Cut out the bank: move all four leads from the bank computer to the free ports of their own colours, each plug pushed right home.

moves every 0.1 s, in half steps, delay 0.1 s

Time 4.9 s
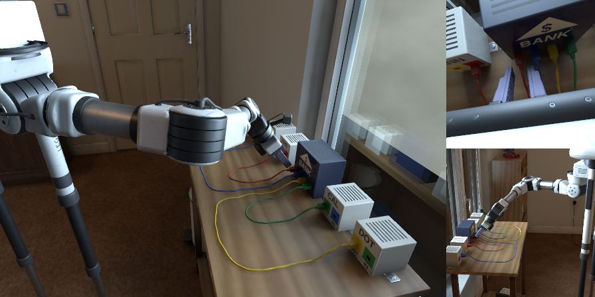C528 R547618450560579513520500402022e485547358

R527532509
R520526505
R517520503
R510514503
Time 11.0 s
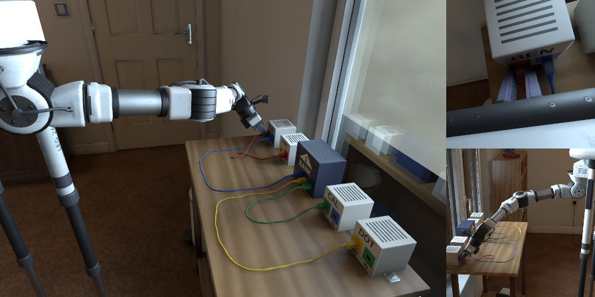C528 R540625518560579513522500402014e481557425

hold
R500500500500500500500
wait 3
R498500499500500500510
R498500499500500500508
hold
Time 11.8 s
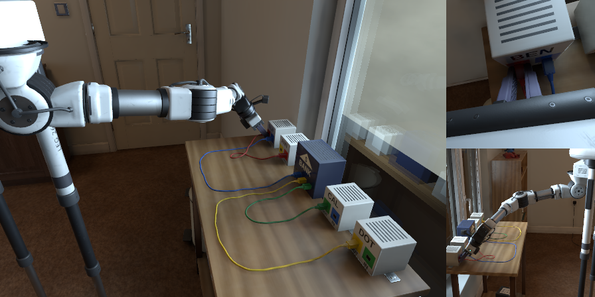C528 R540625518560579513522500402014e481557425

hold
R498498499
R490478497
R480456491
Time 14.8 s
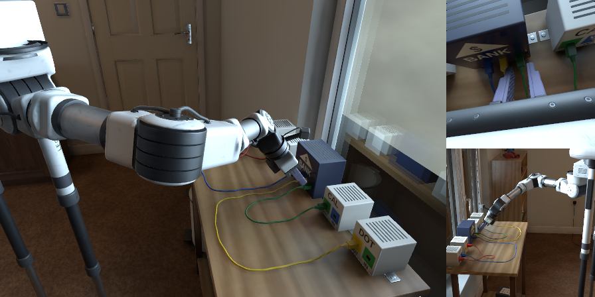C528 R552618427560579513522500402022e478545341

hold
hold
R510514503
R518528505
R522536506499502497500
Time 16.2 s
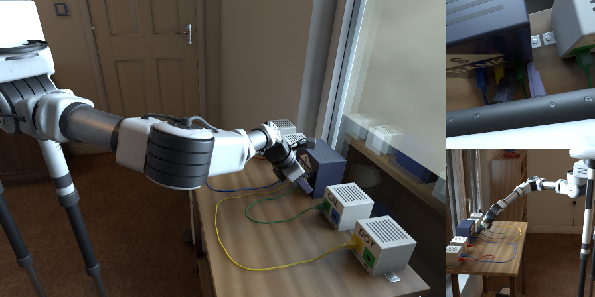C528 R558626428560579513521500402022e480550346

hold
hold
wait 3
R488500498
R475498495
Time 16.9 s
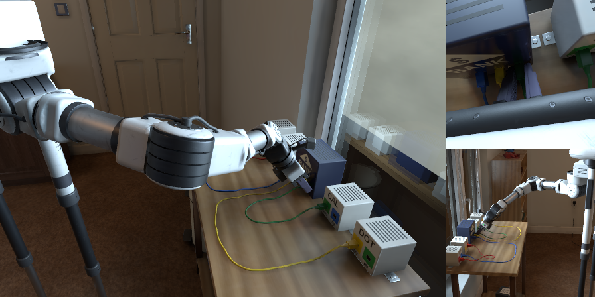C528 R558626428560579513521500402014e480550346

R463496493
R458490492
R467476493
R475466488
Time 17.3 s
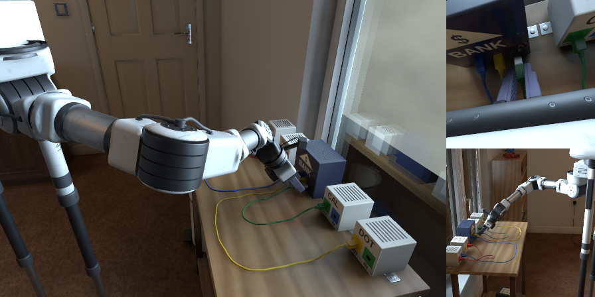C528 R551624427560579513521500402014e478549343

R484462468
R493468448
R507480426
R516492415e461488448
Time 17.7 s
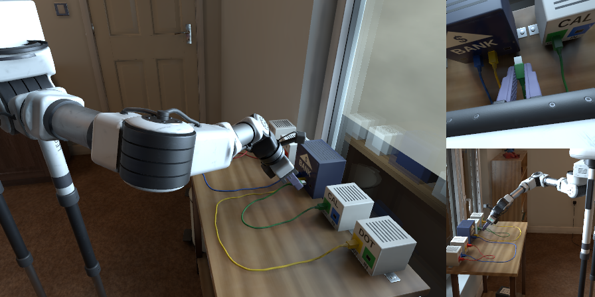C528 R549617417560579513521500402014e473542334

R518500407e455494445
R518500402
R520498399
R521498397
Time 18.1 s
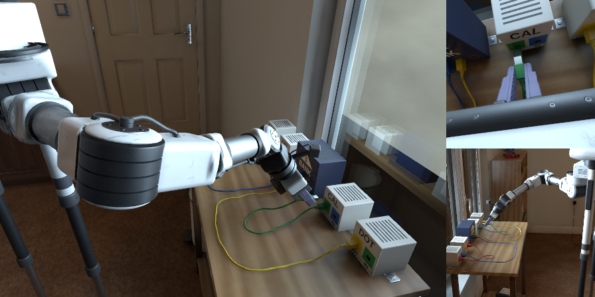C528 R553617400560579513521500402014e466541325

R523502398
R525506404
R525508420
R523510439
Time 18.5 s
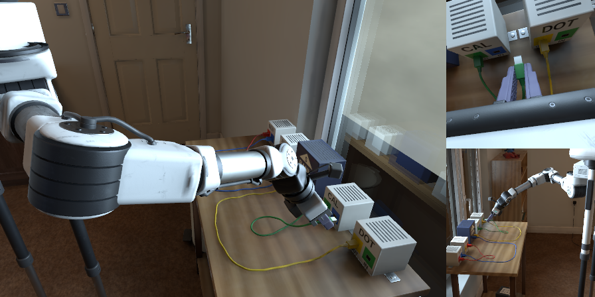C528 R558617380560579513521500402014e458538318

R514508467
hold
R500500500
hold
R501500498
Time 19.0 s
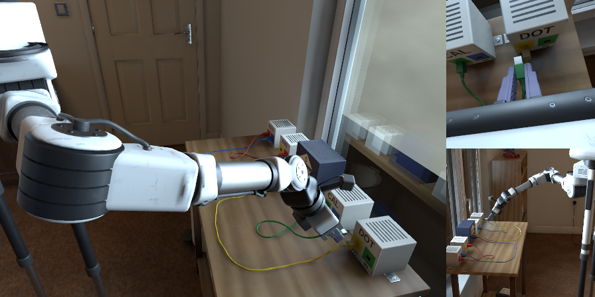C528 R560619374560579513521500402014e457538317

R505502482
R509504464
R513506448
R517512445
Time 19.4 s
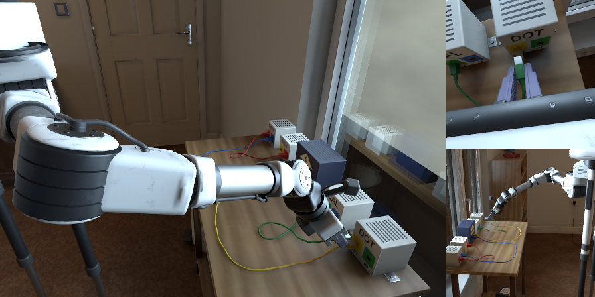C528 R561619369560579513521500402014e456538316

R517524457
R517534473
R520528488499500497500
R523516497
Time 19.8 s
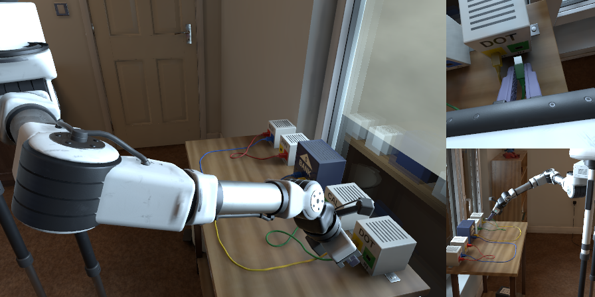C528 R566625362560579513521500402014e456542316

R520506502
R517502503
R514500503
R512500502
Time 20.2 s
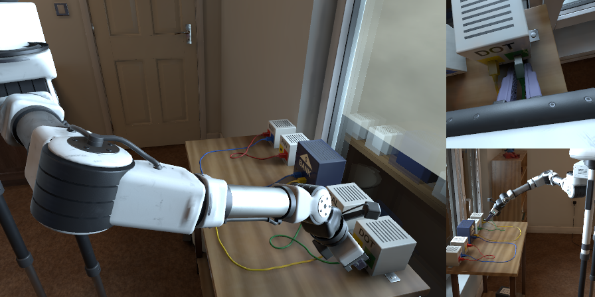C528 R569626362561579513521500402014e459543318

R508500502
hold
hold
R512500502
R520500505
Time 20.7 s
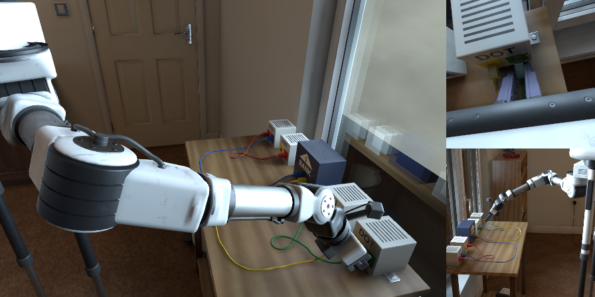C528 R570626362560579513521499402014e460543319

R524500507
R523500504
R519500504
R517500503501500498500
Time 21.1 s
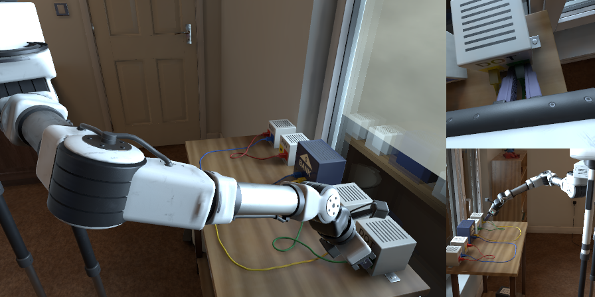C528 R572626362560579512521500402014e461544321

R506500501
R498500499
R496500500
hold
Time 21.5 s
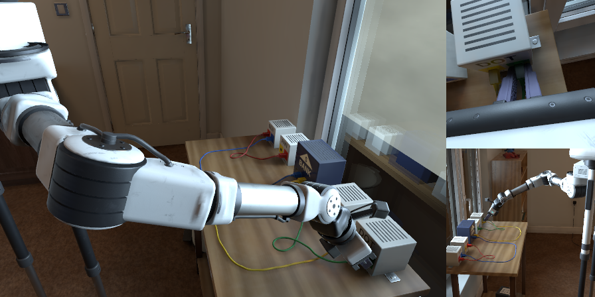C528 R572626362560579513521500402014e461543320

hold
R500500500
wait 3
R498500499500500500510
R498500499500500500508
hold
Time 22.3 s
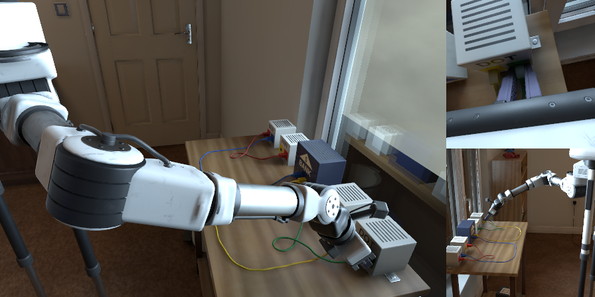C528 R572626362560579513521500402014e461544320

hold
R498498499
R489478499
R477452501
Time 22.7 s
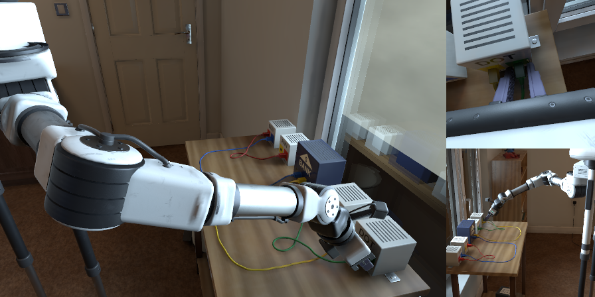C528 R571625362560579513521500402022e460543319

R468442523
R464452555
R468472585
R472490599
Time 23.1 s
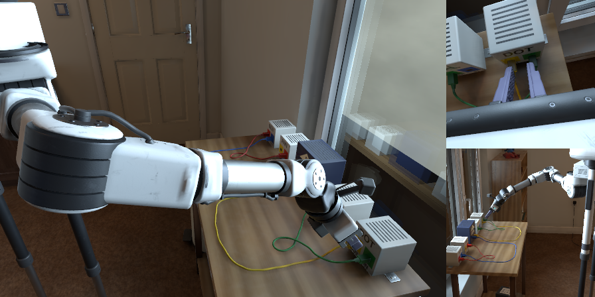C528 R564615371560579513521500402022e458535318

R477498606
R476500608
R475500610
R475502610e541516541
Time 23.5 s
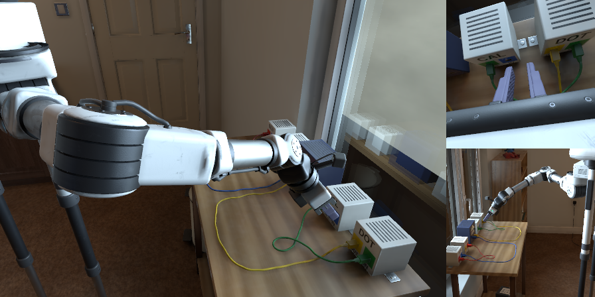C528 R559615393560579513521500402022e465536325

R475502612e544520548
R475500612e544518552
R475498612
R473500613
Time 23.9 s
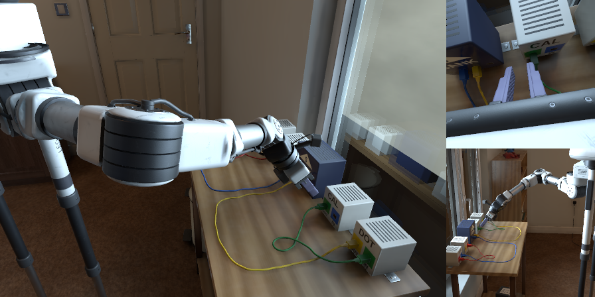C528 R555615413560579513521500402022e471539332

R475502612
R478508607
R487512589
R491516569
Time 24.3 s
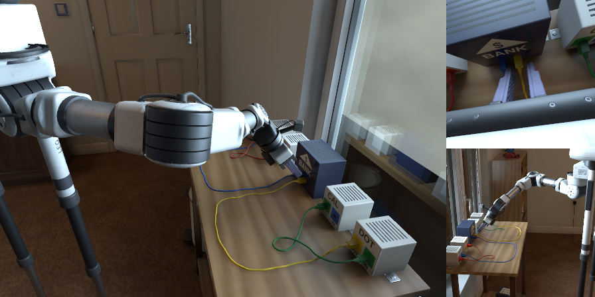C528 R550615436561579513521500402022e480541346

R496514539
hold
hold
hold
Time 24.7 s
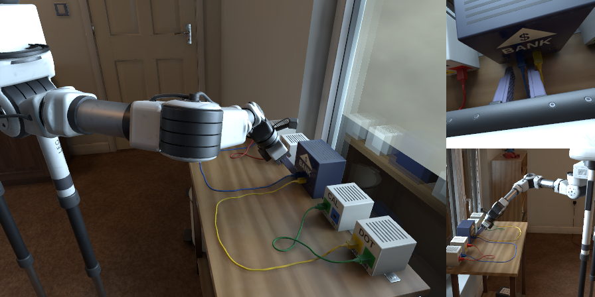C528 R549618443561579513521500402022e484543354

R511514501
R521528503
R525534505
R523530504
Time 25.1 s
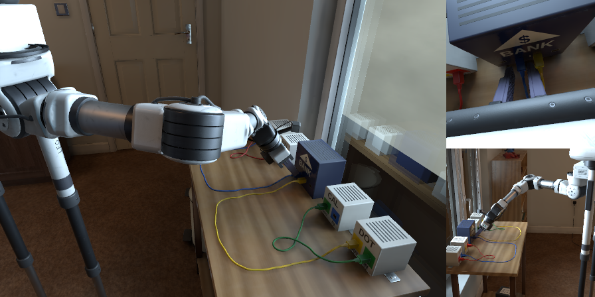C528 R552621443561578513521500402022e484545355

R516524504
R511516501
R506508501
R503502499
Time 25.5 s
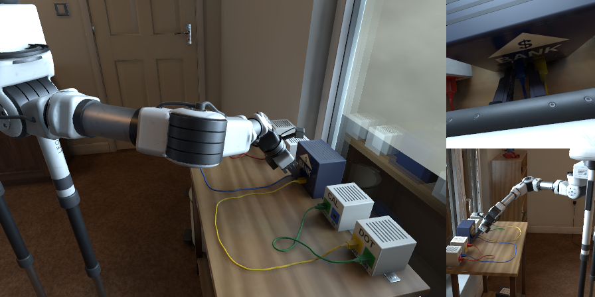C528 R555626444561579513521500402022e485548358

hold
R500500500502500501478
hold
R500500500
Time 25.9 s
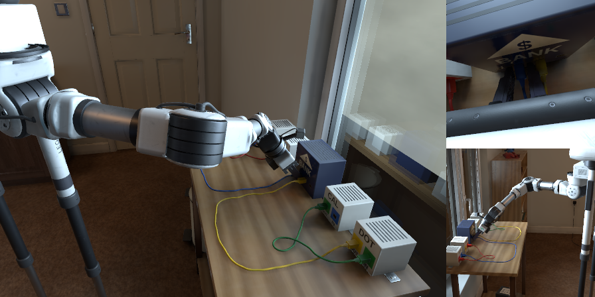C528 R555626444560579513521500402022e485549358

hold
hold
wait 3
R486498497
R473498494
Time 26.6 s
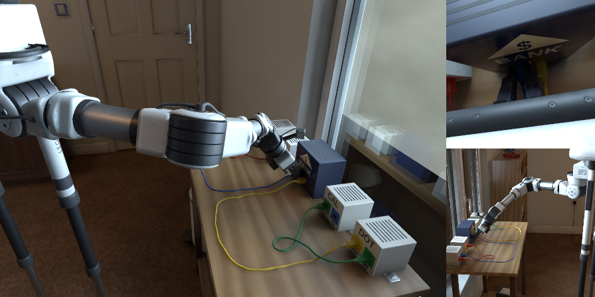C528 R555626444560579514521500402014e485549357

R461494492
R455488491e494496483
R465472492e496488479
R475464488
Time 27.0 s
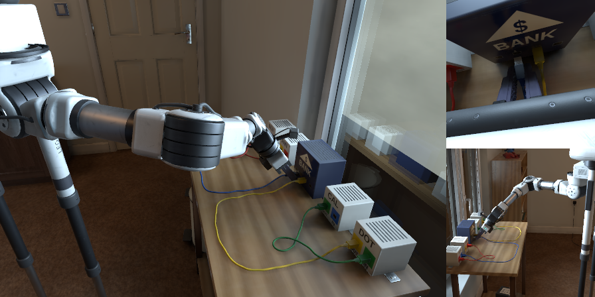C528 R549624443560579514521500402014e484548354

R486462464
R497472436
R512484415
R519494405
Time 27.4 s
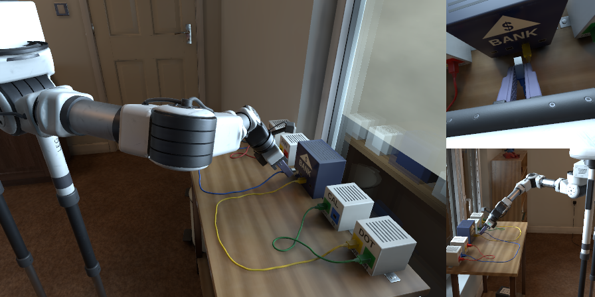C528 R546618436560579513521500402014e481543346

R523500398
R525504399
R526508414498500499500
R525510436
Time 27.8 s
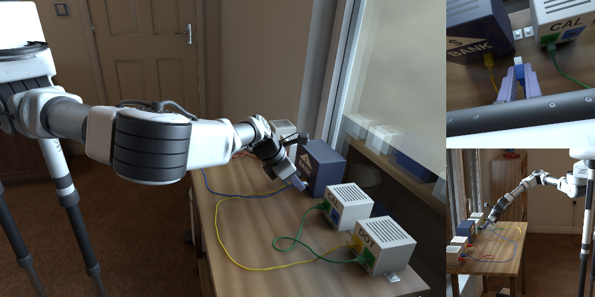C528 R551617413560579514521501402014e471539331

R516508468
R507504488
hold
hold
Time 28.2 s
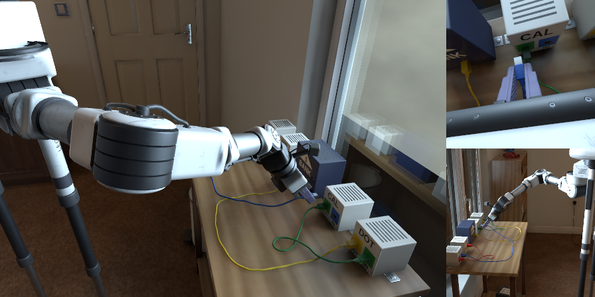C528 R554619407560579513521500402014e470539330

R504502481
R507504463
R514508446
R517512445
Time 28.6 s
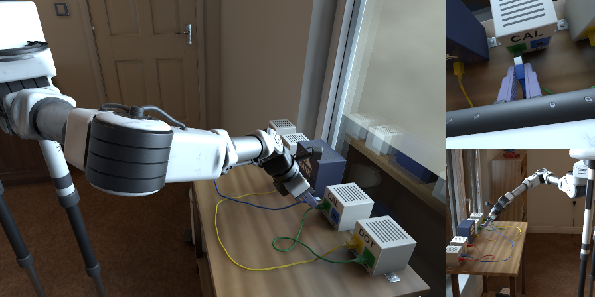C528 R555620401560579513521500402014e467539327

R516524456
R516532472
R519528488
R523516497
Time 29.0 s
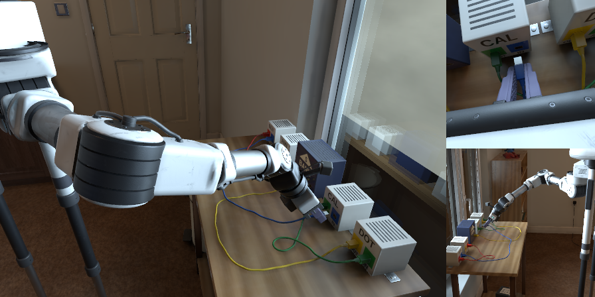C528 R559625394560579513521500402014e466542326

R521506503
R519502504e508510509
R514500503
R512500502
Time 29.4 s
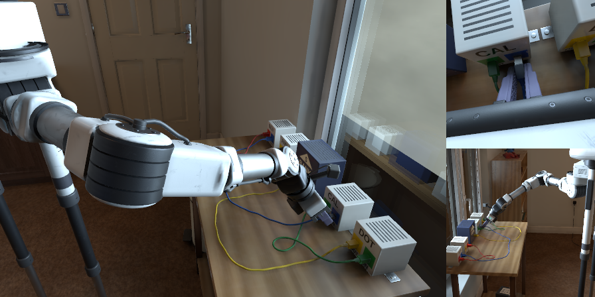C528 R563626395560579513521500402014e468543328

hold
hold
hold
R512500502
R520500505
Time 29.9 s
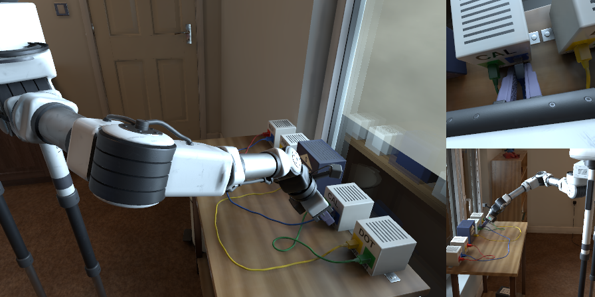C528 R563626395560579513521500402014e469543329

R525500505
R525500505
R525500505
R517500503
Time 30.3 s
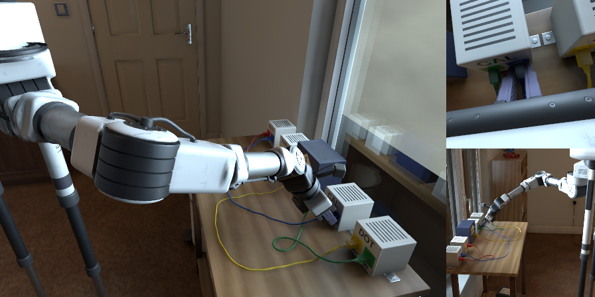C528 R565626395559579513521500402014e470543330

R506500501
R498500499
R496500500
hold
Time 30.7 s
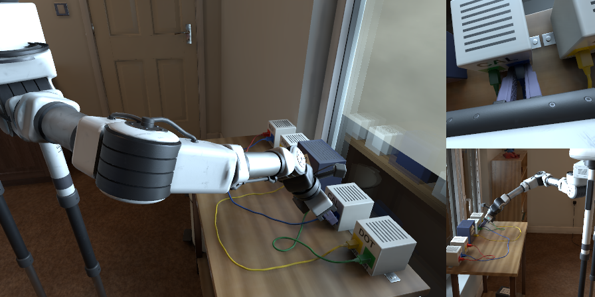C528 R565626395560579513521500402014e470543330

hold
R500500500
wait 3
R498500499500500500510
R498500499500500500508
hold
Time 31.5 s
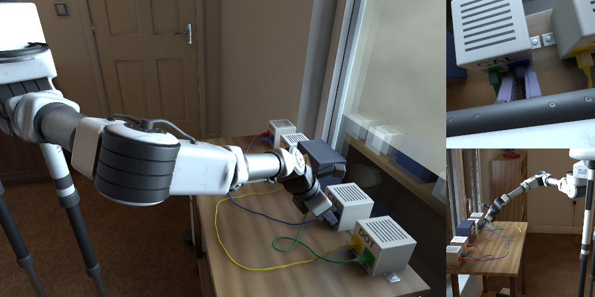C528 R565626395561578513521500402014e470544330

hold
hold
hold
R500498500
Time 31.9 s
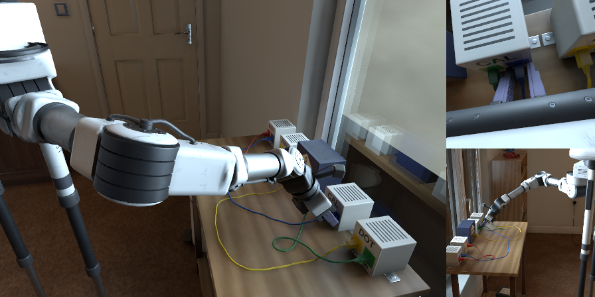C528 R565626395560579513521500402022e469544329

R491482500
R479460500
R470446517
R465448538
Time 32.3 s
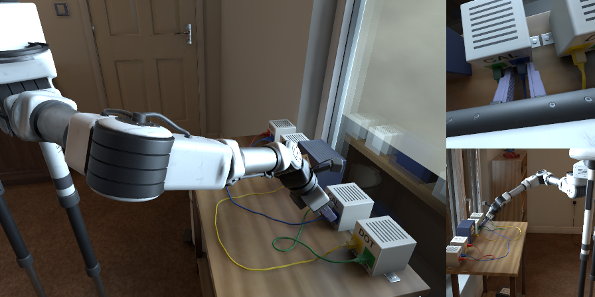C528 R562619396561578513521500402022e468539327

R467466566
R471486584
R473498597
R473500600
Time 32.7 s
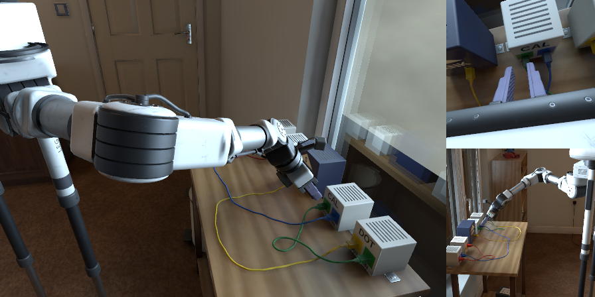C528 R555615412561579513521500402022e472537333

R476504599
R480508592
R488514578
R493516561
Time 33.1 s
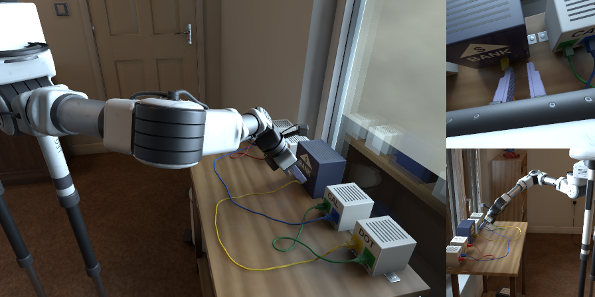C528 R551616430561578513521500402022e480540345

R496514535501500503500
hold
R500500500500500500500
hold
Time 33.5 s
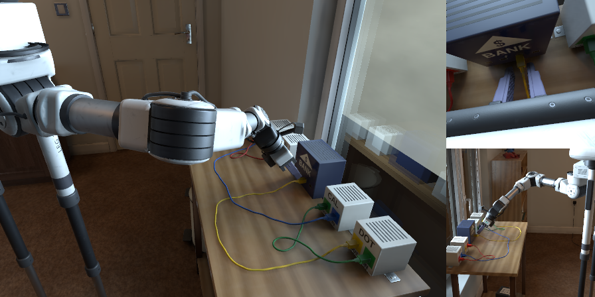C528 R551618435560579513521500402022e481541348

R500500500
hold
R508512502
R519526504
R525534505
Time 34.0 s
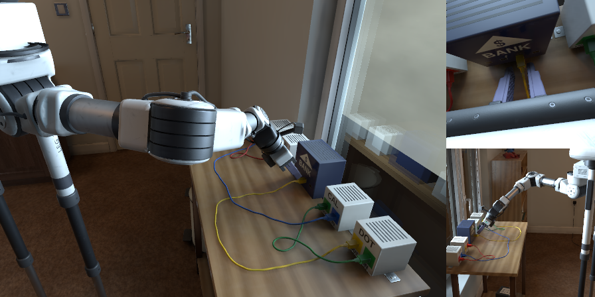C528 R552619435560579513521500402022e482543349

R525530505
R519522504
R512518502
R506510501
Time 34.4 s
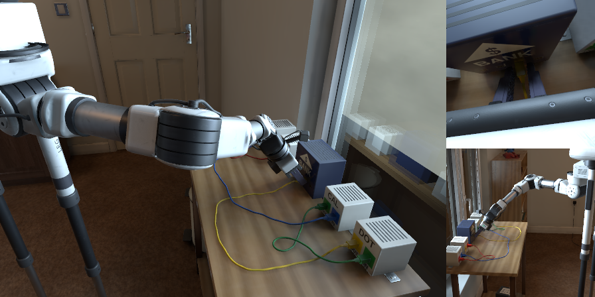C528 R556624436560579513521500402022e483546352

hold
hold
R500500500500502500478
hold
R500500500500500500500
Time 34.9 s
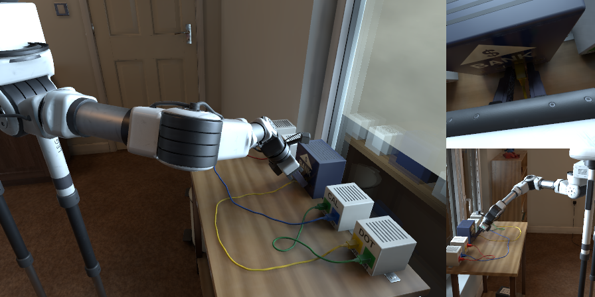C528 R557626436560579513521500402022e483546353

hold
hold
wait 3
R488500498
R475498495
